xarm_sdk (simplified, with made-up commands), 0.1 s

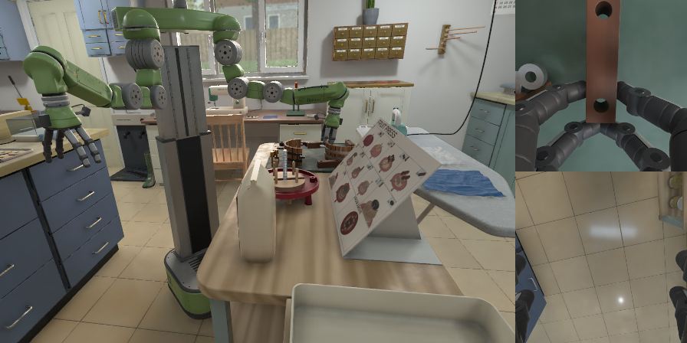R 393 -546 217, 0 0 -100, 84 55 0, 126, tips 18 -74 147, 18 74 147, -18 74 147, -18 -74 147. L 449 507 63, -11 -13 -99, -76 65 0, 18, tips 18 16 145, 18 -17 146, -18 -5 145, -18 4 145. Base. Camera 1333 -580 462, -75 55 -37, 60 80 -3
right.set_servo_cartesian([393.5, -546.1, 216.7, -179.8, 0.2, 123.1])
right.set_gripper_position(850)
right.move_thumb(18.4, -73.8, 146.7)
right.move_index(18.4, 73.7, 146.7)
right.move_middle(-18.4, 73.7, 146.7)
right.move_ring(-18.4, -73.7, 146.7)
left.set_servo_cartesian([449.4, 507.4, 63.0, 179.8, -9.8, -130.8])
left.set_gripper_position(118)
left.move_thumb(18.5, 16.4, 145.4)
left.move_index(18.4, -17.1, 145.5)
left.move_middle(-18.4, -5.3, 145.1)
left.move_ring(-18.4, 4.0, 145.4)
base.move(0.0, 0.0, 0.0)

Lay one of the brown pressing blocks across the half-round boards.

right.set_servo_cartesian([393.2, -546.6, 216.5, -179.8, 0.1, 123.1])
right.move_index(18.4, 73.6, 146.7)
right.move_middle(-18.4, 73.6, 146.7)
left.set_servo_cartesian([458.1, 487.4, 110.3, 180.1, -10.2, -127.0])
left.set_gripper_position(20)
left.move_thumb(18.5, -10.5, 131.0)
left.move_index(18.4, 20.1, 124.0)
left.move_middle(-18.4, 30.0, 119.3)
left.move_ring(-18.4, -32.1, 118.3)
